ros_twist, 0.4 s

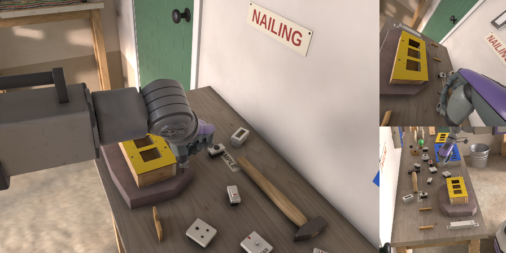R 696 28 147, 8 -11 -99, 66 75 -3, 0, tips 18 42 102, 21 52 102, 7 33 77, -8 30 69, -17 31 61. Base. Camera 481 -378 601, 37 70 -62, 90 -44 3

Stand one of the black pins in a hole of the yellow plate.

twist: {linear: {x: -0.021, y: 0.127, z: 0.000}, angular: {x: -0.37, y: -0.38, z: -0.42}}
gripper: {position: 0.000}
thumb: {thumb_x: 0.000, thumb_y: 0.000, thumb_z: 0.000}
index: {index_x: 0.000, index_y: 0.000, index_z: 0.000}
middle: {middle_x: 0.000, middle_y: 0.000, middle_z: 0.000}
ring: {ring_x: 0.000, ring_y: 0.000, ring_z: 0.000}
little: {little_x: 0.000, little_y: 0.000, little_z: 0.000}
cmd_vel: {linear: {x: 0.000, y: 0.000}, angular: {z: 0.000}}
